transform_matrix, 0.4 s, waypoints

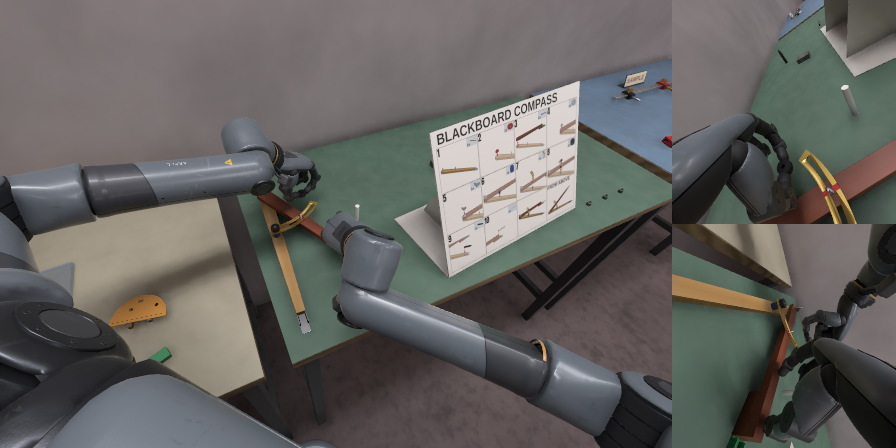R 496 171 49, 53 -13 -84, 36 93 8, 36, tips 17 11 123, 27 82 125, 6 44 75, -13 40 67. L 583 338 56, 2 0 -100, -97 23 -1, 6, tips 17 -30 107, 25 -59 109, 6 -45 64, -13 -42 57. Base. Head 25 49. Camera 118 32 571, 60 28 -75, 42 -91 0
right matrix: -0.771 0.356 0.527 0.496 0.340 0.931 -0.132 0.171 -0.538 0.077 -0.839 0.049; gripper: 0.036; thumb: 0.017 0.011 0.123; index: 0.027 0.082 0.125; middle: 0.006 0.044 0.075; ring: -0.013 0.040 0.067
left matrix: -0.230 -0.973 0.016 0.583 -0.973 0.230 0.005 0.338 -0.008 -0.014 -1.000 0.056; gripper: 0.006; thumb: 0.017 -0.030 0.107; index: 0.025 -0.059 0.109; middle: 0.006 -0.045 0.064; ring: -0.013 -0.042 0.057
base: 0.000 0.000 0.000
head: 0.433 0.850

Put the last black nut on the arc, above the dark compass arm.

right matrix: -0.776 0.364 0.516 0.498 0.348 0.928 -0.132 0.168 -0.527 0.077 -0.847 0.037; gripper: 0.034; thumb: 0.025 0.013 0.124; ring: -0.013 0.041 0.067
left matrix: 0.114 -0.993 0.005 0.533 -0.993 -0.114 0.003 0.337 -0.002 -0.005 -1.000 0.058; gripper: 0.000; thumb: 0.018 -0.037 0.104; index: 0.024 -0.051 0.104; middle: 0.006 -0.044 0.064; ring: -0.013 -0.041 0.057
